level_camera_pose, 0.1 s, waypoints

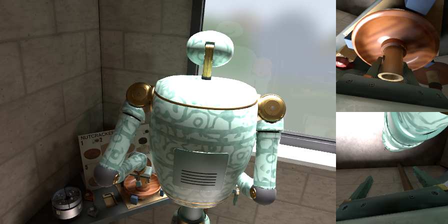R 326 915 1092, -1 100 0, -99 -1 11, 110. L -86 877 1191, 10 87 49, -98 -1 22, 53. Base. Camera 953, 2 38 93, 100 -5 0
R582729523499600500401499511110 L478719548510587549402499522053 B500500500

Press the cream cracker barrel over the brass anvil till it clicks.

R582729523500600500401500511110 L478719548510587549402499522080
